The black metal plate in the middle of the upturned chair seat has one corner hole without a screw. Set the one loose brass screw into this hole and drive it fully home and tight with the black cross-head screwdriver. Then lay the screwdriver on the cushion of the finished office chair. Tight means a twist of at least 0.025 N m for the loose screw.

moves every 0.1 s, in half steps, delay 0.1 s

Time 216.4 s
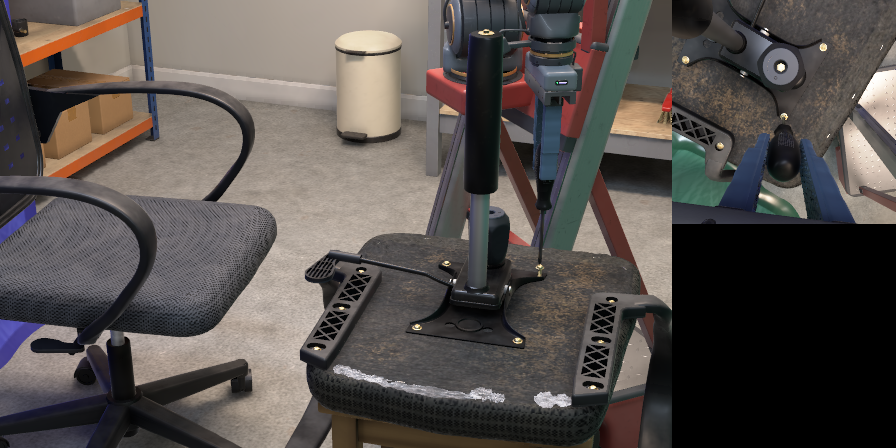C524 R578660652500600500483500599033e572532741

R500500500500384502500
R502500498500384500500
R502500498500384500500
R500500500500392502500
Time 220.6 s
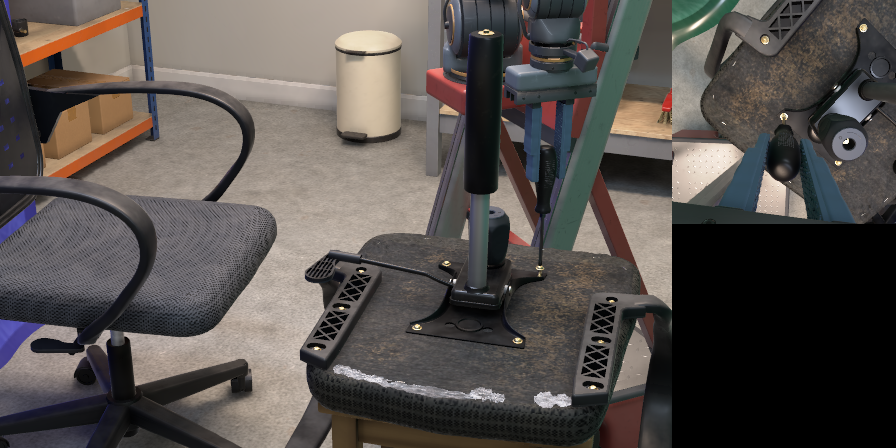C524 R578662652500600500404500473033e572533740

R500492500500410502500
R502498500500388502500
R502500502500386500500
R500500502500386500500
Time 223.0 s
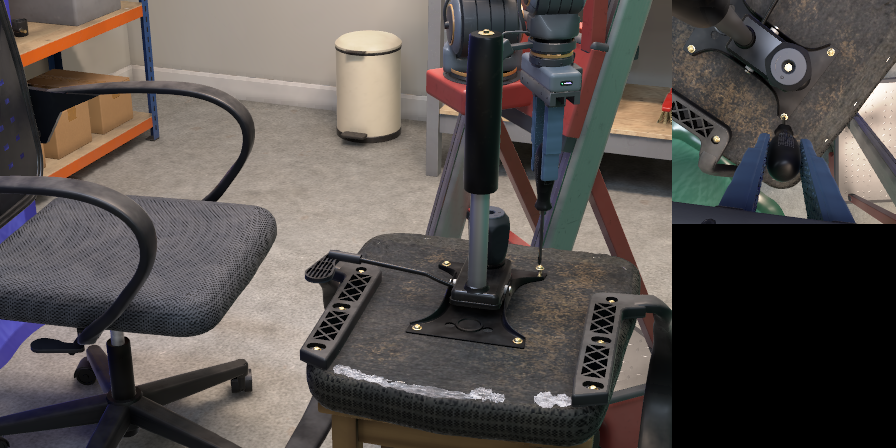C524 R577660652500600500462500593033e572532741

R502500500500384502500
R502498500500384502500
R500500500500394500500
R500506500500432500500
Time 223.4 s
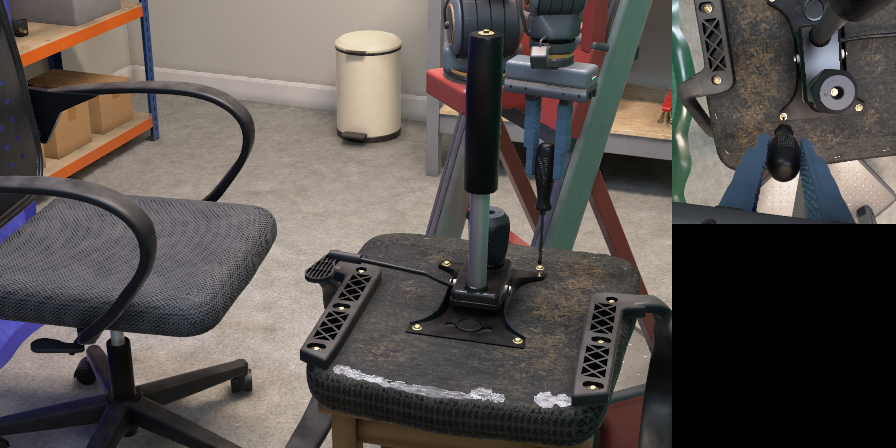C524 R578660652500600499406500534033e572532741

R500512500500480500500
R500508500500542500500
R500504500500588498500
R498504500500612498500
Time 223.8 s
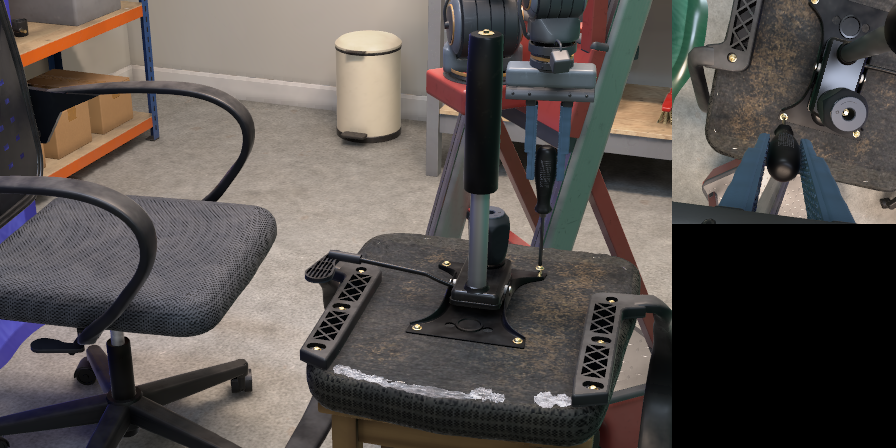C524 R578662652500600500406500535033e572533740

R498502502500616498500
R498504502500618498500
R500504502500618500500
R500504500500618500500
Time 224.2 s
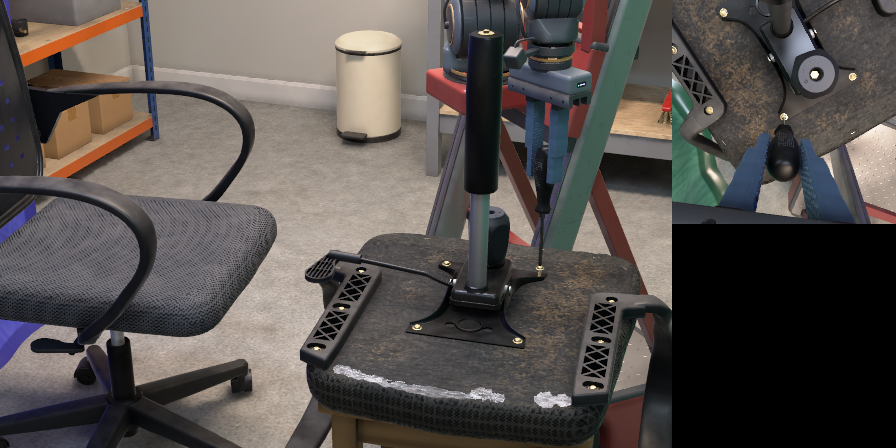C524 R578662652501600500453501588033e572533740

R500504502500616498500
R498502502500616498500
R500502502500618498500
R500502500500618500500
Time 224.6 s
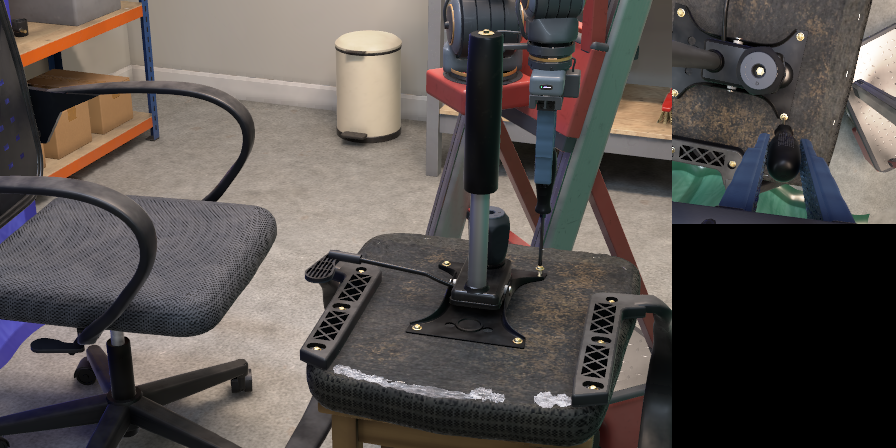C524 R577662653501600500544500590033e572532740

R500502500500618500500
R500504500500616498500
R500504500500616498500
R502502500500618500500
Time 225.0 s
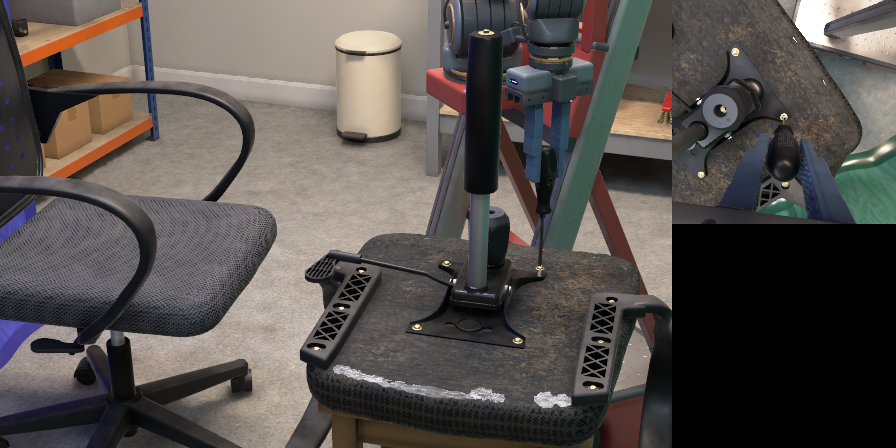C524 R578662653501600500596499528033e572533740

R502502500500618500500
R500502500500616500500
R500502500500616498500
R500504500500618498500
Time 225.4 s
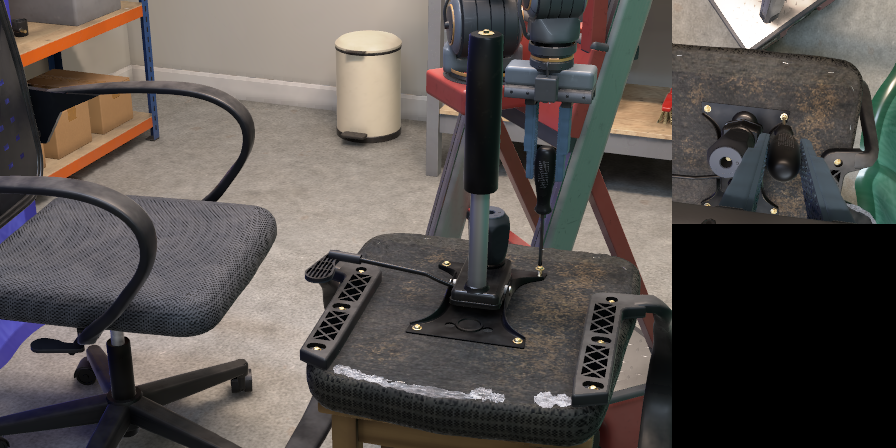C524 R578662653500600500585500447033e572533740

R500504500500618500500
R500502500500616500500
R500502500500616500500
R500502500500616498500
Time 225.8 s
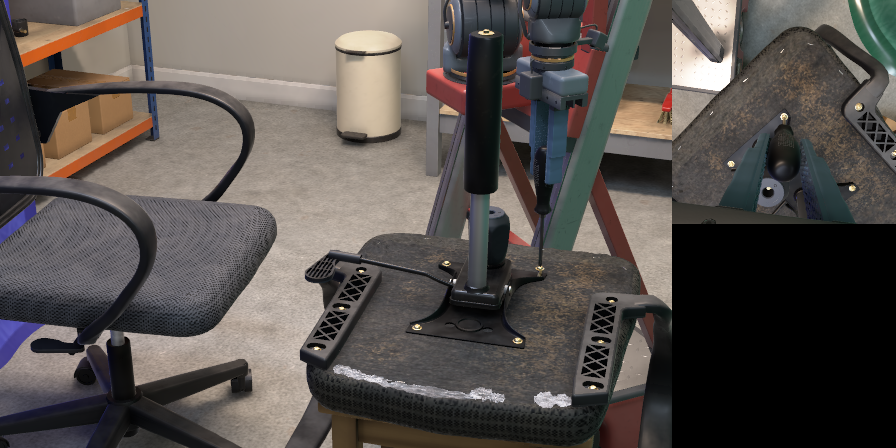C524 R578662653500600500518500402033e572533740

R498502500500618498500
R498504500500616498500
R500504498500616500500
R500502500500616500500
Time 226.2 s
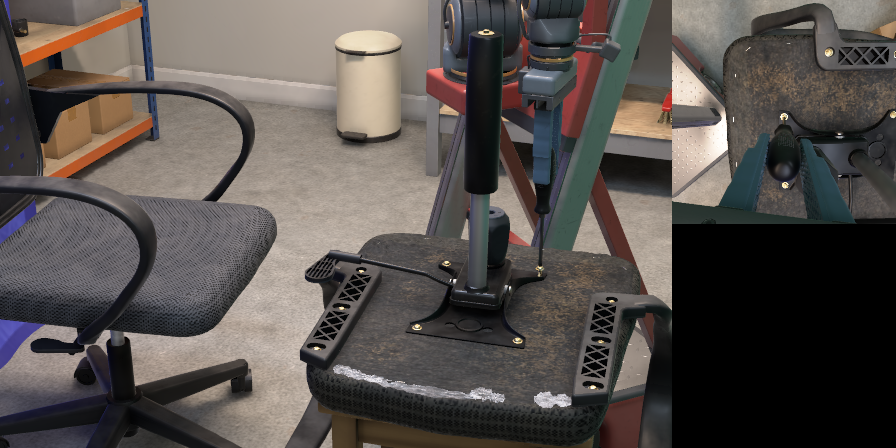C524 R578662652501600500438500422033e572533740

R498502500500608500500
R498502500500570498500
R498502500500528500500
hold
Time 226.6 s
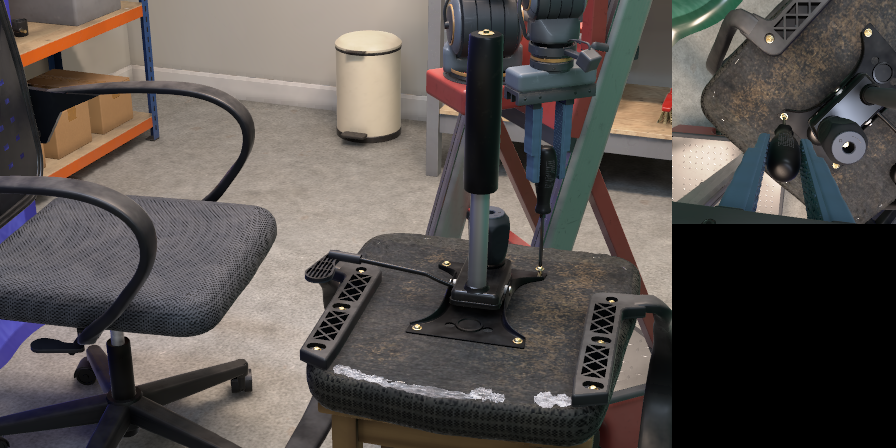C524 R578662652501600500404501472033e572533740

hold
R500496500
R502490500500492502500
R502488500500454502500
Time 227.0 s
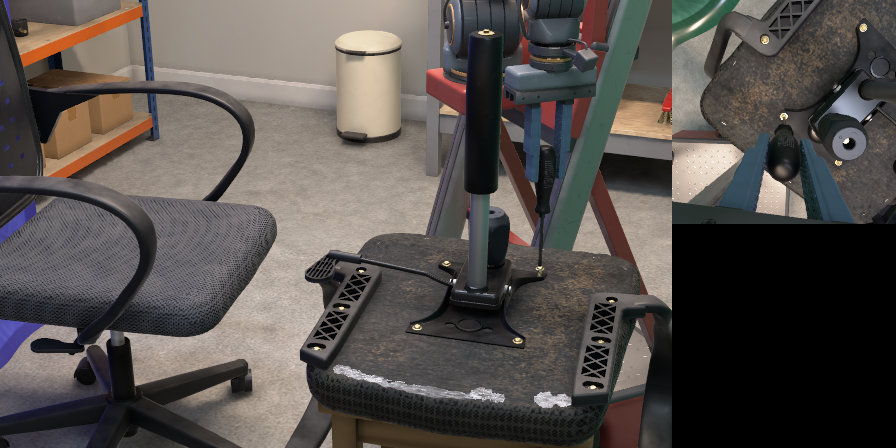C524 R578661652500600500404500471033e572532741

R502494500500410500500
R500498502502388500500
R500500502500386502500
R500500502500386502500
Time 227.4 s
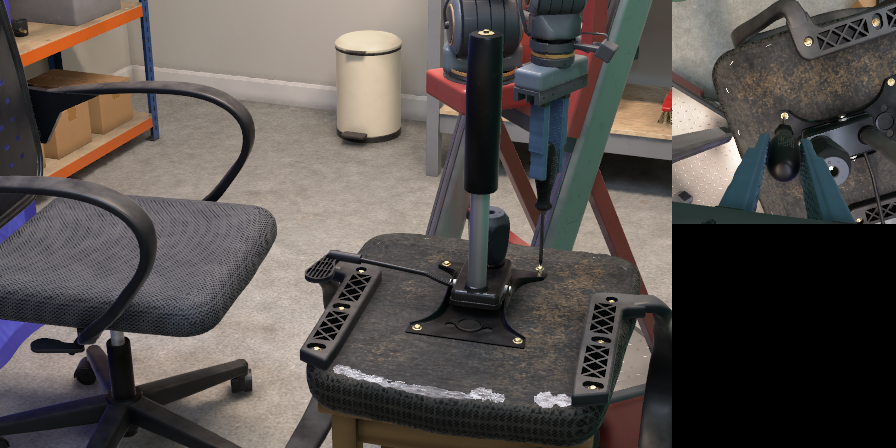C524 R578660652500600500447500415033e572532741

R500498502500384502500
R498498500500386502500
R498498502500384502500
R498500502502384502500
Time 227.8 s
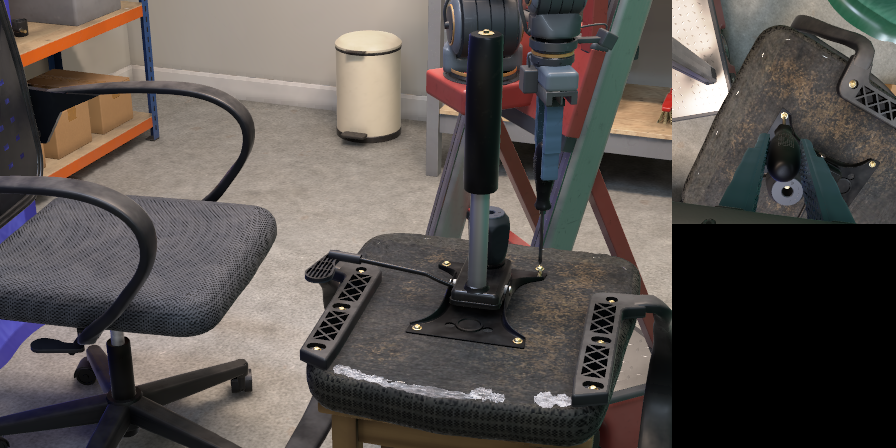C524 R578660653500600500528500404033e572532741

R498500500502384502500
R498500500500386502500
R498500500500386500500
R500500500500384502500
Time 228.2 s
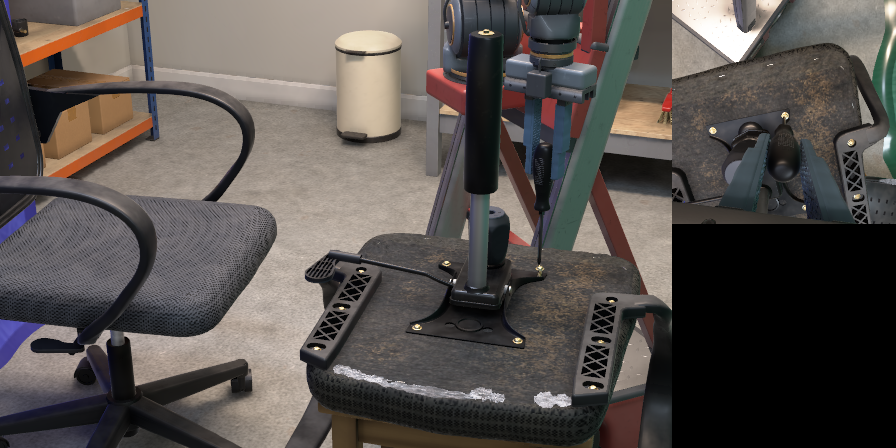C524 R578660653500600500590500456033e572532741

R500500500500384502500
R500498500500384502500
R498498498500384502500
R498500498500386502500
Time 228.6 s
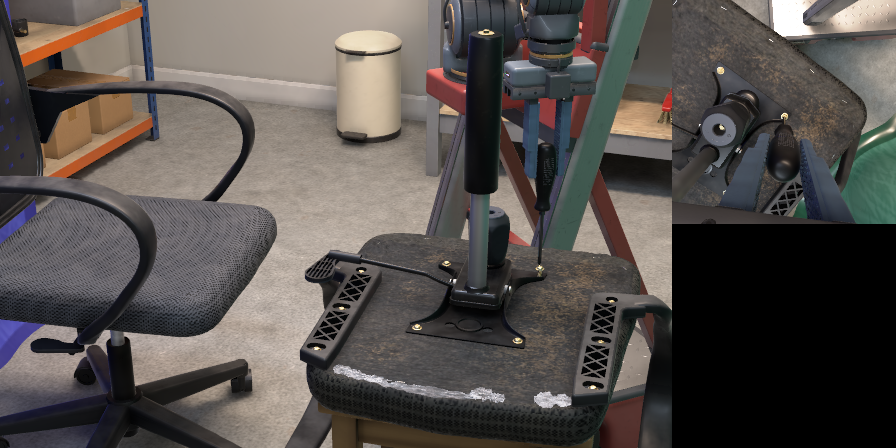C524 R578661652500600500593500537033e572532741

R500500500500384502500
R500500500500386502500
R500498500500384502500
R500498498500384502500
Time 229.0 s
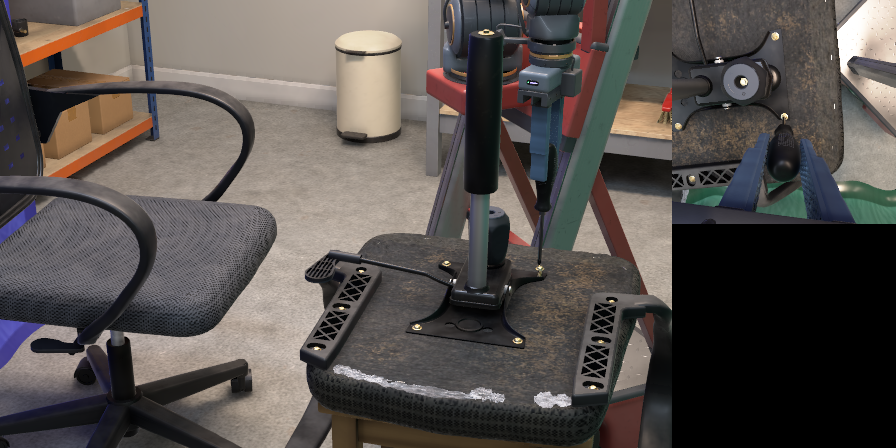C524 R577661652500600500544500590033e572532741

R502500498500384502500
R502500498500384502500
R500500500500386502500
R500498500500386500500
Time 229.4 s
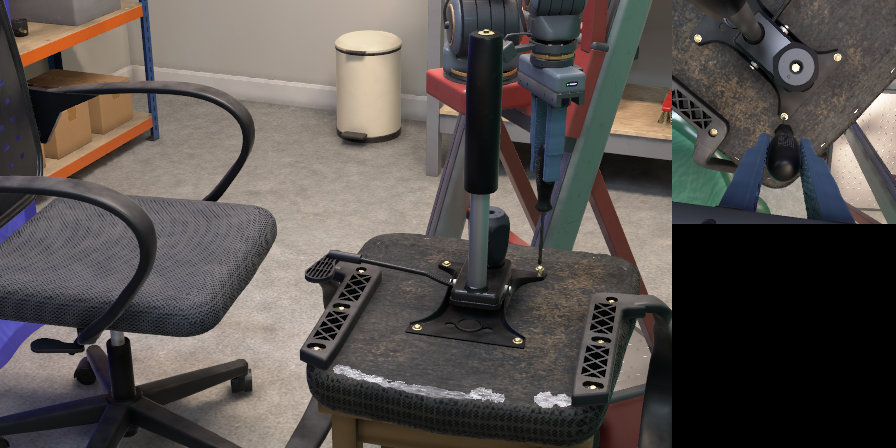C524 R578661652500600500453500588033e572532740

R502500500500384500500
R502500500500386502500
R502500500500392502500
R500504500500432500500
